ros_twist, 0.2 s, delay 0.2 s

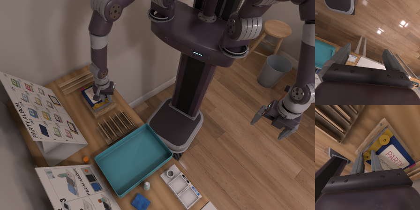R 448 -247 867, 0 0 -100, 57 -82 0, 22. L 302 453 1110, 0 0 -100, 0 100 0, 94. Base. Camera 836 280 1765, -48 -27 -83, -56 83 6

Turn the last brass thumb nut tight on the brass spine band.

right_twist: {linear: {x: 0.000, y: 0.000, z: 0.000}, angular: {x: 0.00, y: 0.00, z: 0.00}}
right_gripper: {position: 0.001}
left_twist: {linear: {x: 0.000, y: 0.000, z: 0.000}, angular: {x: 0.00, y: 0.00, z: 0.00}}
left_gripper: {position: 0.094}
cmd_vel: {linear: {x: 0.000, y: 0.000}, angular: {z: 0.00}}
